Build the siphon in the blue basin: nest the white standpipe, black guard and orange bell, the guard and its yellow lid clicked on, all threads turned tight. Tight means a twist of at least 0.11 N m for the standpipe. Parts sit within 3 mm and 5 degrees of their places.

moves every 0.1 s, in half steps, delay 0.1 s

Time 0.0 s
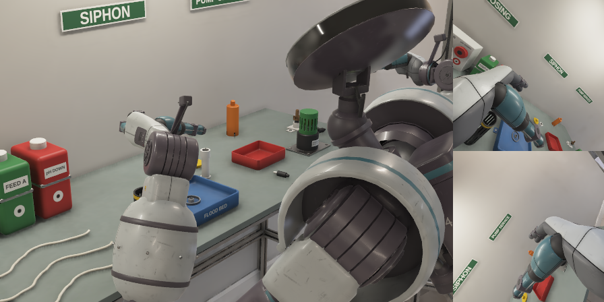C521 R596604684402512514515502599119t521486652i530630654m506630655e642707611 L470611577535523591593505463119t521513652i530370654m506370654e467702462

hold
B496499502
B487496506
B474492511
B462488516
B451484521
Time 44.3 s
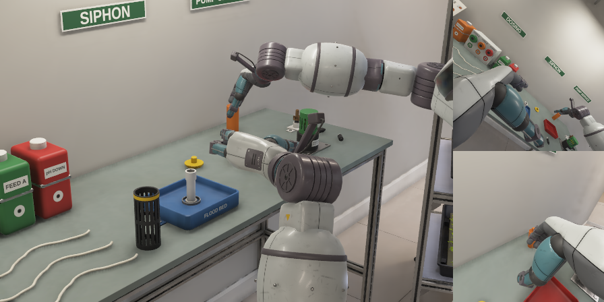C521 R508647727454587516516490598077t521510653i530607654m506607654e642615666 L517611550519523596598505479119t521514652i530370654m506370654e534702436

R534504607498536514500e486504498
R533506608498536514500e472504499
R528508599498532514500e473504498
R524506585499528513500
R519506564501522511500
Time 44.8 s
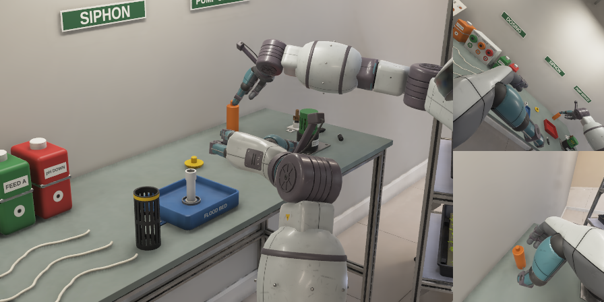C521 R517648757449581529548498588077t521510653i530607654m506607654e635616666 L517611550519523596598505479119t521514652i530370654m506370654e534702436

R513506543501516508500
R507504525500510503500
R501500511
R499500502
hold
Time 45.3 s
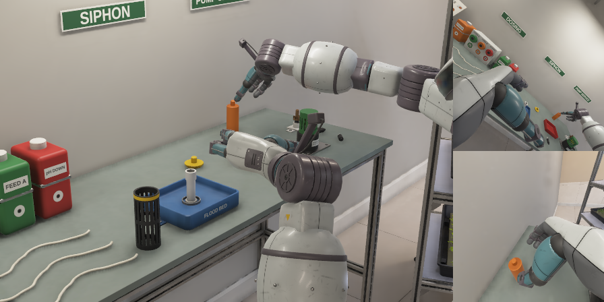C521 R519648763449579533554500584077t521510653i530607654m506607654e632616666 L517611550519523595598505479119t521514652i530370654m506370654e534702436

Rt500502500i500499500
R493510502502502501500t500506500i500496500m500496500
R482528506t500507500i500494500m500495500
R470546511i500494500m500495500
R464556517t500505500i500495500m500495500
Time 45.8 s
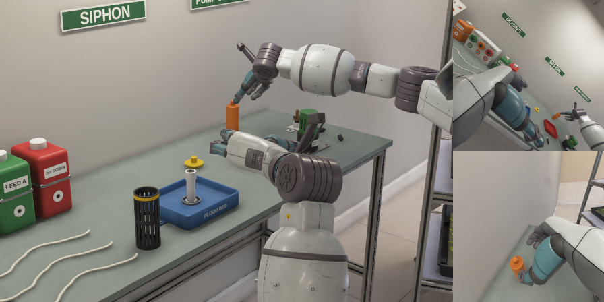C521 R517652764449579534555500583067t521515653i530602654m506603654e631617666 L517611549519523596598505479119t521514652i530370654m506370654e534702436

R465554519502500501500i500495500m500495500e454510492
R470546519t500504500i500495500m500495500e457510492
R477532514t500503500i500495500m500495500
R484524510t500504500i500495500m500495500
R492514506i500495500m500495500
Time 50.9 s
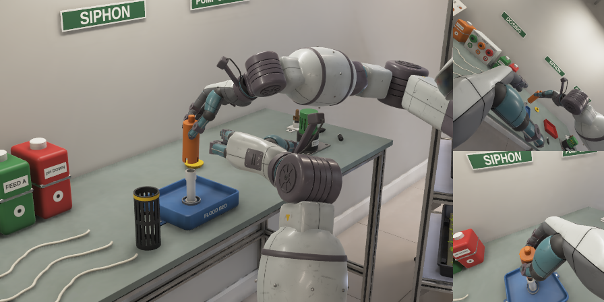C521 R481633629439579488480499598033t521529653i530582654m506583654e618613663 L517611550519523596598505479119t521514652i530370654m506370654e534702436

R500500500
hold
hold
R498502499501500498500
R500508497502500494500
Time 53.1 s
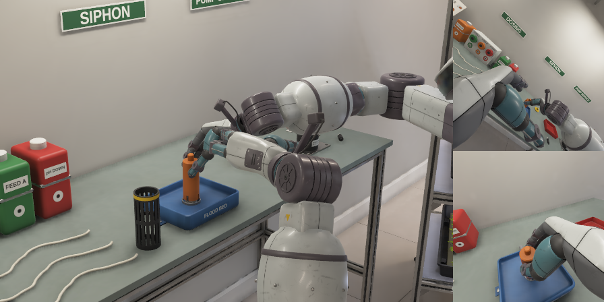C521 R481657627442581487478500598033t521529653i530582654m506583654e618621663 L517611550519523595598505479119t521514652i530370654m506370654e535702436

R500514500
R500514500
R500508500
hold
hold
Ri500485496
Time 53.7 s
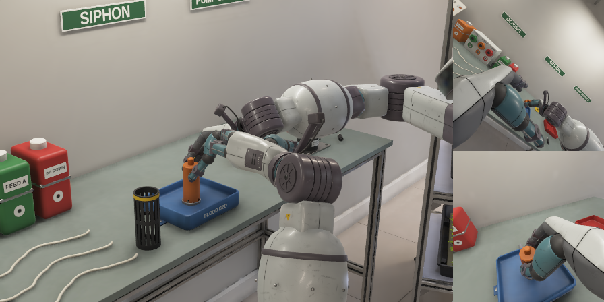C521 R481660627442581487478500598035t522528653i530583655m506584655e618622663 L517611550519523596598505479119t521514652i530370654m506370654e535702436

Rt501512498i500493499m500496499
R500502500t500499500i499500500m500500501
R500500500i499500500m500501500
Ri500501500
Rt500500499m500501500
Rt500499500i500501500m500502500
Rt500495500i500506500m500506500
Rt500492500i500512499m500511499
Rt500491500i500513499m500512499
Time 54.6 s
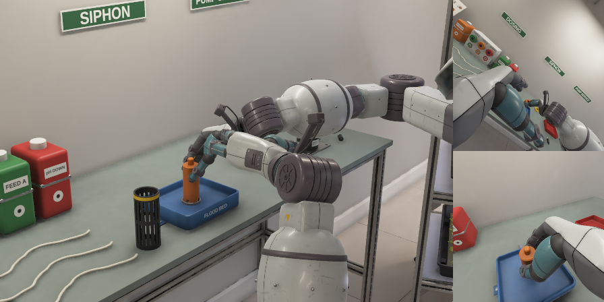C521 R481660627442581487478500598041t522525653i530586655m506587655e618622663 L517611550519523595598505479119t521514652i530370654m506370654e535702436

Rt500490500i500512500m500511500
Rt500490500i500510500m500510500
R500488500t500489500i500510500m500511500
R500470500t500489500i500510500m500511500
R498446496i500508500m500509500e494478500
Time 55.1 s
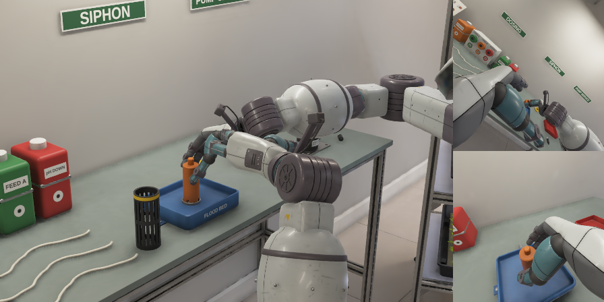C521 R481660627442581487478500598075t522510653i530605654m506605654e618622663 L517611550519523595598505479119t521514652i530370654m506370654e534702436

R497430492501496498500t500496500m500505500e490472499
R490430472501488498500t500499500e486474498
R478446443500478500500e476484495
R469466420500470500500e465490491
R465478409500466500500e465494491
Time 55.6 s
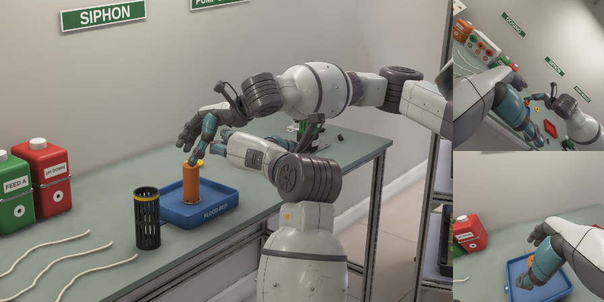C521 R478643619444581481468500595090t521502653i530613654m506613654e613616662 L517611550519523596598506479119t521514652i530370654m506370654e534702436

R465486406499466502500e458498487
R465492409499468502500e456500486
R467500416500470500500e461504487
R471502427499472502500e468504488
R479510442499478502500e472506489
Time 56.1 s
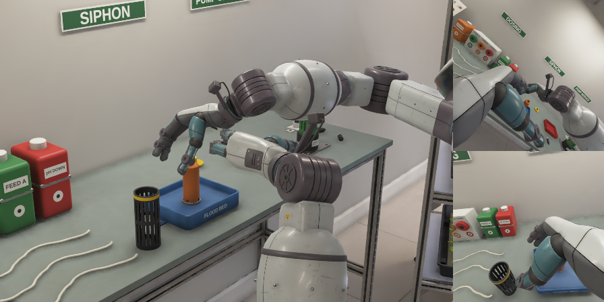C521 R470641597451581468444499583090t522502653i530613654m506613654e604616659 L517611550519523596598505479119t521514652i530370654m506370654e534702436

R486512458499484502500
R491508477
R497504492498496499500
hold
hold
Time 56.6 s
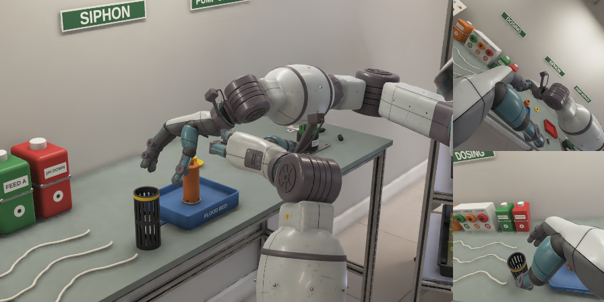C521 R466643587455581461434500575090t522502653i530613654m506613654e599617658 L517611550519523595598505479119t521514652i530370654m506370654e534702436

hold
R491520495499500502500t500504500i500495500m500496500
R484538488t500506500i500493500m500495500
R475554483m500495500
R472558481t500505500i500494500m500495500e471520485
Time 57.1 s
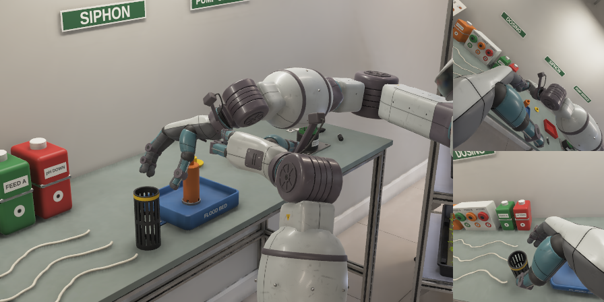C521 R464647585455580460434500575081t522507653i530607654m506609654e597620656 L517611550519523595598505479119t521514652i530370654m506370654e534702436

R473554476t500505500i500494500m500495500
R476542479t500505500i500494500m500495500
R482532484t500505500i500494500m500495500
R488522490t500505500i500495500m500495500
R495510496t500504500i500495500m500495500
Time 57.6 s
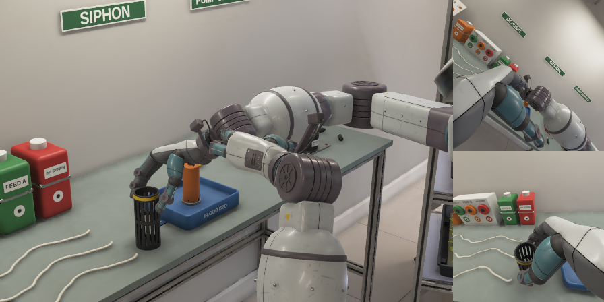C521 R458659581455580460434500575066t522514653i530599654m506602654e591625653 L517611550519523595598505479119t521514652i530370654m506370654e534702436

Rt500504500i500495500m500495500
R500500500t500504500i500495500m500495500
Rt500504500i500496500m500495500
Rt500504500i500496500m500495500
Rt500499500i500501500m500495500
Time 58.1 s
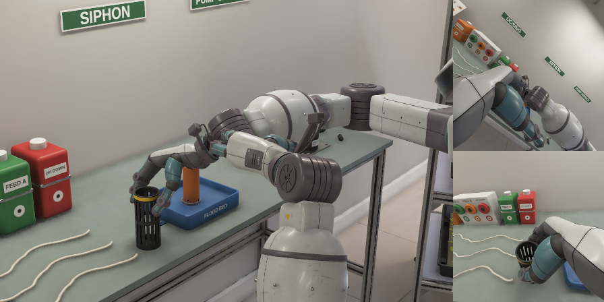C521 R458660580455580460434500575055t522519653i530593654m506595654e590625653 L517611550519523595598505479119t521514652i530370654m506370654e534702436

Rt499500500i499500500m500501500
Rt501520497i500489498m500495499
Rt503540490i500476494m500489496
Rt505552483i500467490m501483495
Ri499467490m501483495
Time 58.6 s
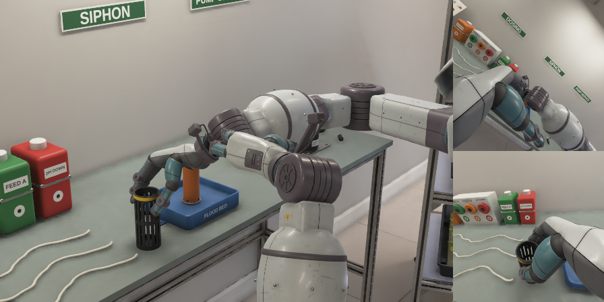C521 R458660580455580460434500575050t522522653i530592654m506593654e590625653 L517611550519523595598505479119t521514652i530370654m506370654e534702436

Rt505550482i499465489m501481494
hold
hold
R502486501500502500500
R503468505500504500500
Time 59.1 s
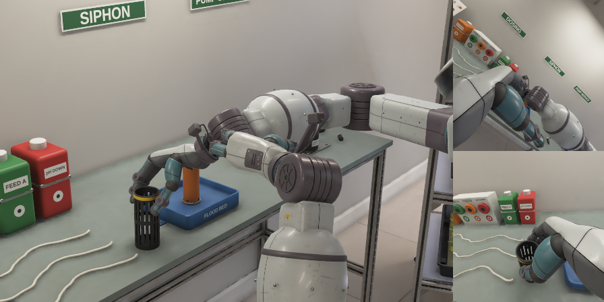C521 R458660580455580460434500575048t522523653i532591654m506593654e590625653 L517611550519523595598505479119t521514652i530370654m506370654e534702436

R509448514500510503500e505474504
R516434527500514500500
R524420542500518500500
R532418557500522500500
R534418567500524500500e529464515
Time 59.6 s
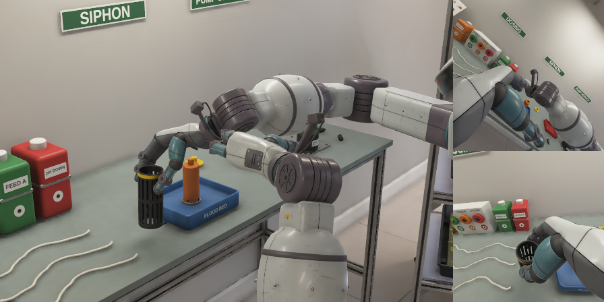C521 R461644587450580466443500582048t521523653i532591654m506593654e594618655 L517611549519523596598505479119t521514652i530370654m506370654e534702436

R536422571500524500500e532462515
R541426575501524498500e537464516
R542432579501524498500t507550482e544466517
R544438583500524500500
R544446586500522500500
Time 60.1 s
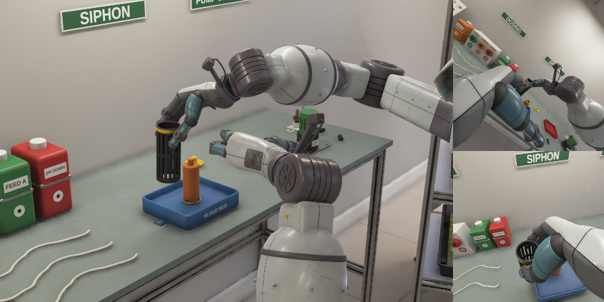C521 R470627605445580477461500592048t522523653i532591654m506592654e602611659 L517611550519523595598505479119t521514652i530370654m506370654e534703436

R541468578500520497500
R533482569500518500500
R525496551500514500500e533496510
R517504536501508498500
R508504518501504498500
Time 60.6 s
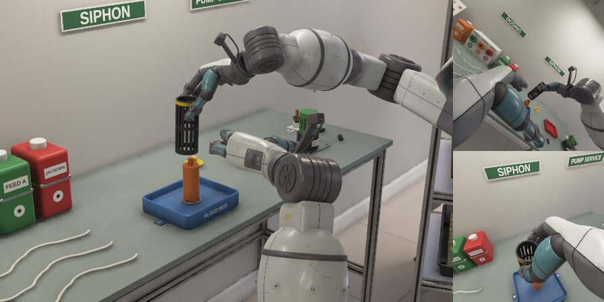C521 R480619625441580486477500597048t523523653i532591654m506592654e614608662 L517611550519523595598505479119t521514652i530370654m506370654e534703436

hold
hold
hold
hold
R499506502500500497500
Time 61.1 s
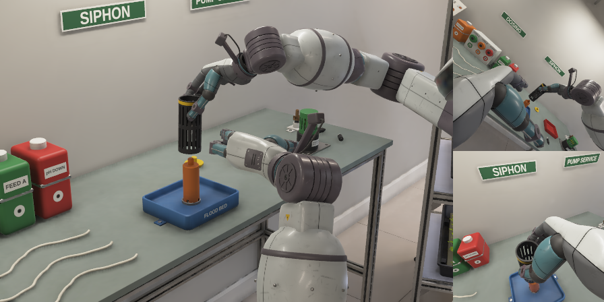C521 R481619627441580487478500598048t523523653i532591654m506592654e614608662 L517611550519523596598505479119t521514652i530370654m506370654e534702436

R499516504498500496500
R497538503
R499562502500500497500
R500588500e509524502
R500600500e513528503
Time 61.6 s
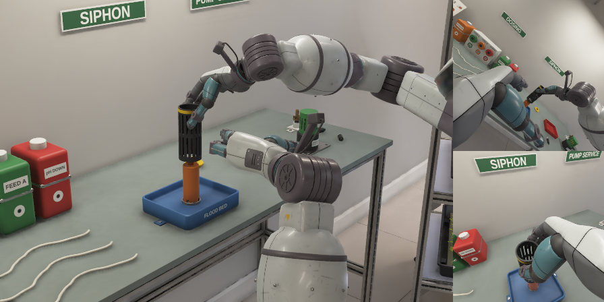C521 R480627627443581487478501598048t523523653i532591654m506592654e614611663 L517611550519523595598505479119t521514652i530370654m506370654e534702436

R500596500e513530503
R502582501e507526501
R502558501e507518501
R500540500
R501518498
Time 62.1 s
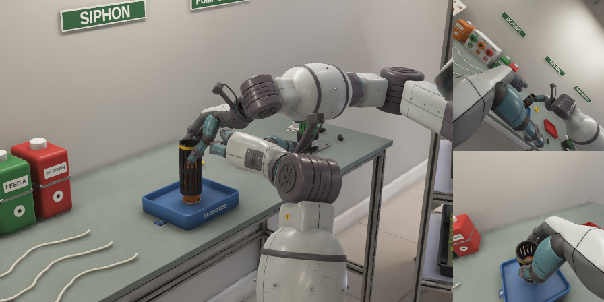C521 R480649627444582487478501598048t523523653i532591654m506592654e617617663 L517611550519523595598505479119t521514652i530370654m506370654e534702436

R501508498
hold
hold
R499504502
R499508502502500501500
R500514500
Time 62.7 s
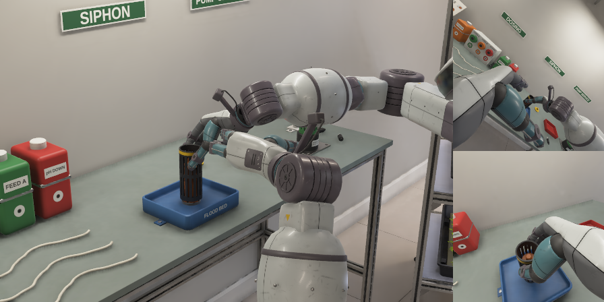C521 R480652627444581487478501598048t523523653i532591654m506592654e617619663 L517611550519523595598505479119t521514652i530370654m506370654e534702436

R500516500
R500518500
R500518500
R500518500
R497524500
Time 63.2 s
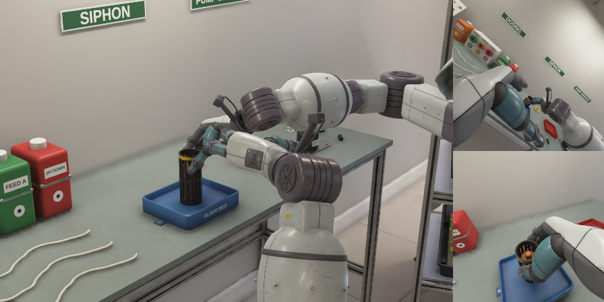C521 R480655627443581487478500598048t524522653i532591654m506592654e618620663 L517611549519523596598506479119t521514652i530370654m506370654e534702436

R497528500
R497530500t502551481i497466489m500482495
R497528500
hold
hold
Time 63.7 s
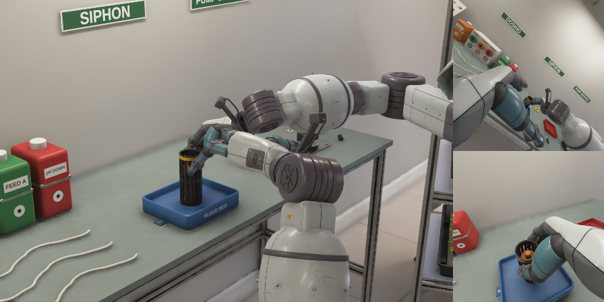C521 R481655627442580487478499598048t525523653i532591654m506592654e618621663 L518611549519523596598506479119t521514652i530370654m506370654e535702436

Rt500527494i499482496m500491498
R496524502t500499500i500499500m500499500
R497520500i500501500m500501500
R496514499
R496500499t499501500i500501500m500501500
R498490499t500501500i500501500m500501500
R500490500t500497500i500505500m500505500
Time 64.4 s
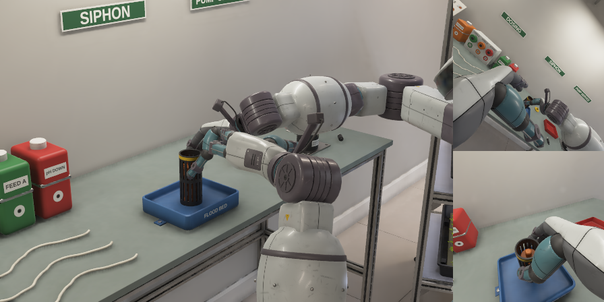C521 R480657627443581487478500598053t525519653i532593654m506594654e617621663 L517611550519523595598505479119t521514652i530370654m506370654e534702436

R500492500t499493499i499508500m500510500
R500488500t497491499i499511500m500512500e502490501
R500478500t497494500i499508500e497484500
R500458500i499504500m500502500
R500444500t499500501i499500500m500499501
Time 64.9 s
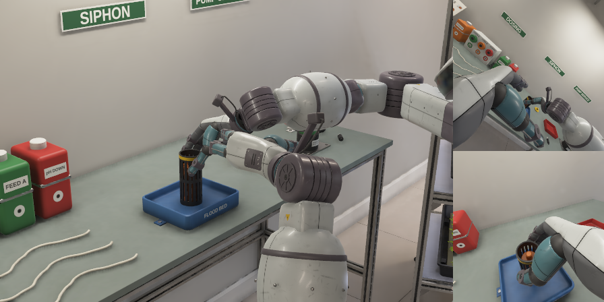C521 R480654627443581487478500598073t523511653i531604654m506606654e617619663 L517611550519523595598505479119t521514652i530370654m506370654e534702436

R500440500
R500450500m500499500
R499472502m500499500
R499490502
hold
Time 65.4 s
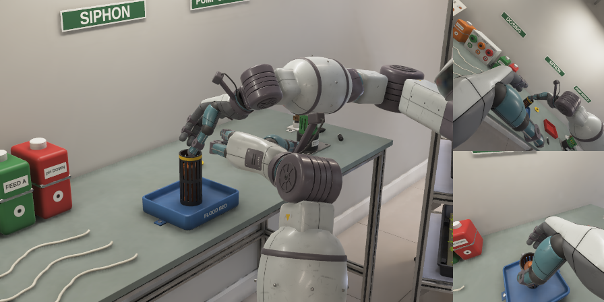C521 R480641627443581487478500598073t522511654i530604654m506605654e616616663 L517611550519523596598505479119t521514652i530370654m506370654e534703436

hold
R500492516501496496500t500501500i500498500m500498500
R498484536505492491500t500504500i500494500m500495500e513484503
R497490561508486488500t500508500i500491500m500492500e520484504
R497506580509482484500t500511500i500490500m500490500e529488506
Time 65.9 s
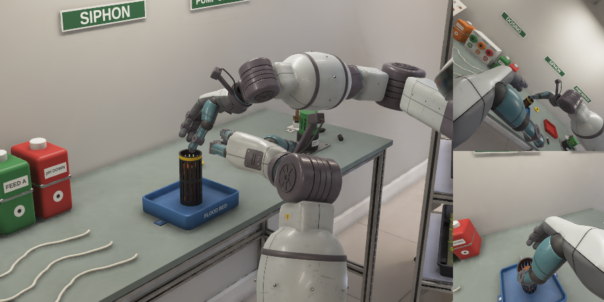C521 R480639632447584487475499597067t522513654i530600654m506601655e617614663 L517611550519523596598505479119t521514652i530370654m506370654e534702436

R495520594510480482500t500511500i500490500m500489500
R496526600511478481500t500510500i500489500m500489500
R496534600513478479500t499510500i500494500m500494500
R494536598513478479500t499508500i500495500m500495500
R494540595511478481500t500504500i500497500m500496500e500500500
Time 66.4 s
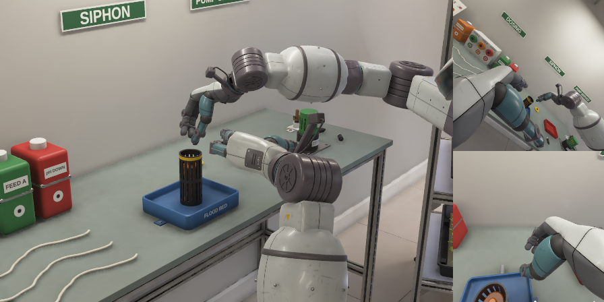C521 R479646656465593487456496590037t521529654i530586654m506587655e622614664 L517611550519523595598505479119t521514652i530370654m506370654e534702436

R495544594513478482500t500500499i500499500m500499500e493498499
R497544592513478482500t501508498i500495499m500497499e486502498
R495548591514478481500t500502500i500499500m500499500e484506497
R494552590514478481500t500506499i500497499m500498499e473506495
R495554585511480481500t501511497i500493498m500495499
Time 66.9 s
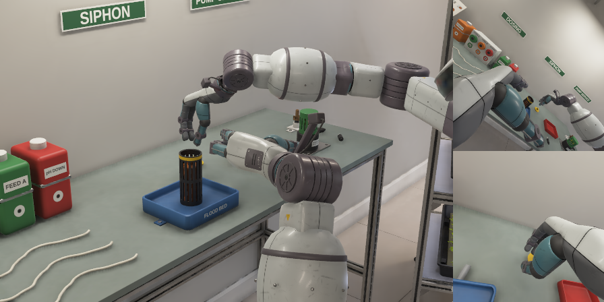C521 R479658681485599492438497578026t522535653i530582654m506583654e620614664 L517611550519523595598505479119t521514652i530370654m506370654e534703436

R495550573512482484500t500498500i500501500m500500501
R497544558510484485500m500501501
R497532543508488491500t499492502i500505502
R498522527505492494500i500502501m500501500
R498512514
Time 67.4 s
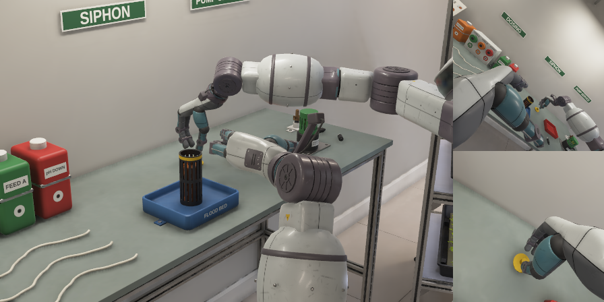C521 R478669697499600499427500568028t521534653i530583655m506582655e613616662 L517611550519523595598505479119t521514652i530370654m506370654e534702436

hold
R500500500
hold
R500502500
R498514499501500498500
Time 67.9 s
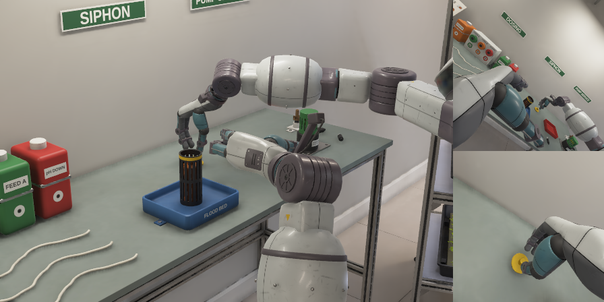C521 R478670698500600499426500568029t521533653i530583655m506583655e612617662 L517611550519523595598505479119t521514652i530370654m506370654e534702436

R498528499
R498540499
R498542499e500508500
R500536497e500502500
R500524500e503504500
